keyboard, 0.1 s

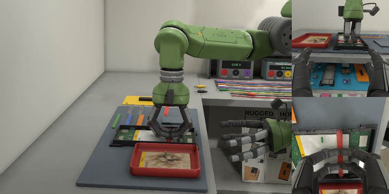R 66 365 1061, -1 100 0, 100 1 -8, 0, tips 18 -7 131, 18 6 131, -18 7 131, -18 -6 131. L 207 351 1009, -98 17 7, 7 0 100, 126, tips 18 74 147, 18 -74 147, -18 -74 146, -18 74 147. Base. Camera 379, 0 24 97, 100 -1 0

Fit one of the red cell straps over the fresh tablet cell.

R> f3 thumb 0 9 -7 index 0 -12 -11 middle 0 -12 -11 ring 0 13 -11
